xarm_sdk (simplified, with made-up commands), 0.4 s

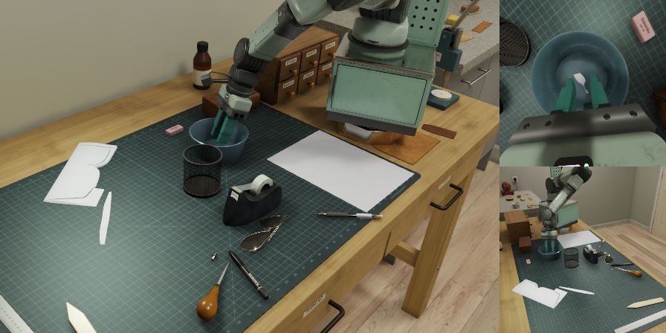R 295 -363 48, 23 -25 -94, -74 -67 0, 28. Camera 1450 27 754, -81 -21 -55, -30 95 7
arm.set_servo_cartesian([295.2, -362.7, 48.4, -179.9, -19.7, -47.7])
arm.set_gripper_position(257)

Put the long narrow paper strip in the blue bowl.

arm.set_servo_cartesian([302.1, -365.2, 62.9, -180.1, -20.7, -46.9])
arm.set_gripper_position(447)
